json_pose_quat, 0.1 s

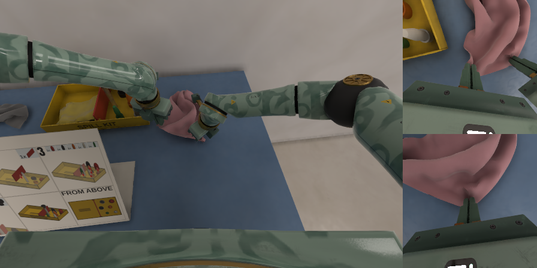R 479 6 17, 21 22 -95, 69 -72 -1, 2. L 493 145 82, 13 -3 -99, -32 -95 -1, 2. Base. Head 0 57. Camera 110 0 593, 54 0 -84, 0 -100 0
{"right": {"position": [0.479, 0.006, 0.017], "rotation": [0.063, -0.917, -0.368, -0.139], "gripper": 0.002}, "left": {"position": [0.493, 0.145, 0.082], "rotation": [0.006, 0.984, -0.163, 0.068], "gripper": 0.002}, "base": [0.000, 0.000, 0.000], "head": [-0.001, 0.998]}

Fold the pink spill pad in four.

{"right": {"position": [0.480, 0.004, 0.017], "rotation": [0.061, -0.918, -0.368, -0.137], "gripper": 0.000}, "left": {"position": [0.494, 0.145, 0.083], "rotation": [0.008, 0.985, -0.160, 0.068], "gripper": 0.003}}
